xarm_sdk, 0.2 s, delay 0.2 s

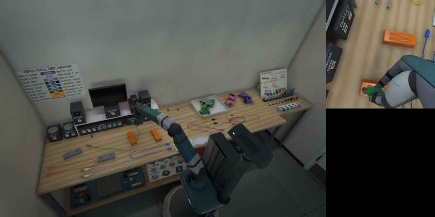R 374 -587 164, 60 -39 -70, -66 26 -71, 2, tips 16 34 125, 16 56 126, 7 45 62. Base. Camera 534 499 1282, -28 -70 -66, -94 34 3
arm.set_servo_cartesian([373.8, -587.3, 163.8, -134.8, -5.7, -117.7])
arm.set_gripper_position(14)
arm.move_thumb(16.0, 34.0, 124.7)
arm.move_index(16.0, 56.2, 125.6)
arm.move_middle(6.7, 44.9, 62.4)
base.move(0.0, 0.0, 0.0)

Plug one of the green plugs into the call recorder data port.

arm.set_servo_cartesian([366.5, -620.1, 113.3, -114.6, -10.8, -134.6])
arm.set_gripper_position(0)
arm.move_thumb(18.0, 51.1, 119.2)
arm.move_index(18.9, 39.3, 119.1)
arm.move_middle(6.7, 44.9, 62.3)
base.move(-0.1, 0.0, 0.0)
